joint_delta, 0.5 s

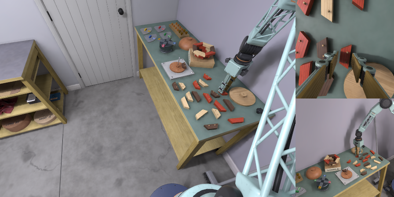R joints 20 51 100 0 30 -54, 784 -272 47, -1 0 -100, 57 -82 0, 40. Torso joints 222. Base. Camera 55 217 795, 62 6 -78, 9 -100 0

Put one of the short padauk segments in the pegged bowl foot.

R500512500500489495481 B500500500
